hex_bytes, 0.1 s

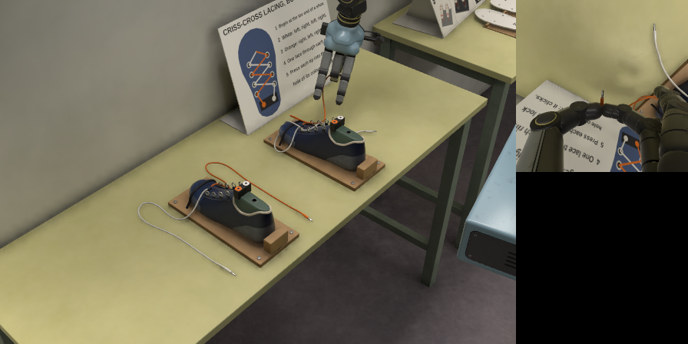R 201 974 1613, -11 98 14, -28 11 -95, 0, tips 0 -11 158, 30 96 175, 0 8 161, -30 106 172. Base. Camera 1087, -1 63 77, 100 2 0

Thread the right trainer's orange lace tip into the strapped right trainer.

7E28927FF85D819969FF8800800800800800800800800800800800800800800800
